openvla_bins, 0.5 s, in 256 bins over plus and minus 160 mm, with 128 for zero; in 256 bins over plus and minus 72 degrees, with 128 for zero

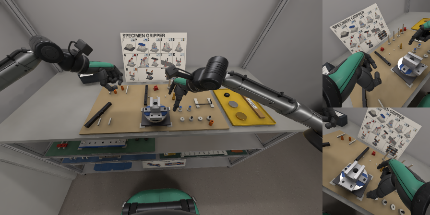R 49 -33 466, -27 66 70, -13 -74 66, 59, tips 15 -2 124, 15 99 125, 7 44 74, -10 40 66, -21 39 60. L -179 -83 452, 32 70 64, -30 71 -63, 4, tips 18 -33 106, 18 -61 108, 7 -43 74, -10 -40 66, -22 -40 59. Base. Head -3 40. Camera 455, 1 -67 -75

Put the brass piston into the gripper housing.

131 119 142 129 129 122 65 128 143 128 128 111 128 128 128 128 128 128 128 128 128 128 128 128 128 128 128 128 10 128 128 128 128 128 128 128 128 128 128 128 128 128 128 128 128 128 128 128 128
